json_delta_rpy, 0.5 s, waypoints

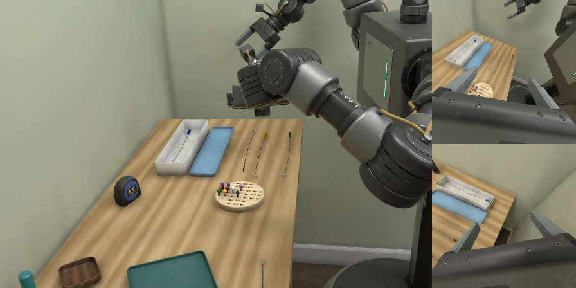R 459 -409 253, 78 5 -62, 32 -89 33, 110. L 456 200 290, -6 -88 -47, -100 5 4, 110. Camera 524 1177 650, 4 -90 -42, -100 0 -8

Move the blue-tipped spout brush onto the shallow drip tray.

{"right": {"position": {"x": 44.8, "y": 55.8, "z": 0.3}, "rotation": {"roll": 0.0, "pitch": 0.0, "yaw": 6.6}}, "left": {"position": {"x": -25.9, "y": 51.5, "z": 0.0}, "rotation": {"roll": 0.0, "pitch": 0.0, "yaw": 6.6}}}
